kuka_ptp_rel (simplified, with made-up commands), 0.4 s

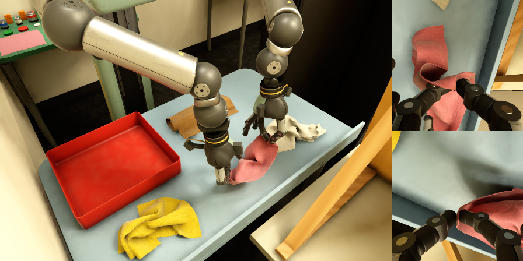R joints 81 10 -106 56 -58 -2 9, 677 -54 95, 19 12 -98, -62 78 -3, 0, tips 0 -10 144, 23 83 142, 0 8 145, -23 83 142. L joints 75 19 -83 64 -75 -22 -45, 671 120 136, 22 0 -98, 97 8 22, 0, tips 0 6 146, 23 -77 145, 0 -10 148, -23 -78 145. Torso joints 824. Base. Camera 984 -375 714, -58 41 -70, 60 80 -2

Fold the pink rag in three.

R: PTP_REL {A1 4.51, A2 0.69, A3 -1.55, A4 5.40, A5 -3.53, A6 0.77, A7 -5.77}
R: GRIP(0.6)
R: SET_thumb({thumb_x 0.0, thumb_y 2.3, thumb_z -0.8})
R: SET_index({index_x 0.0, index_y -3.0, index_z 2.3})
R: SET_middle({middle_x 0.0, middle_y -2.5, middle_z -1.4})
R: SET_ring({ring_x 0.0, ring_y -2.7, ring_z 2.4})
L: PTP_REL {A1 4.65, A2 1.05, A3 -4.40, A4 3.02, A5 -1.82, A6 5.60, A7 2.33}
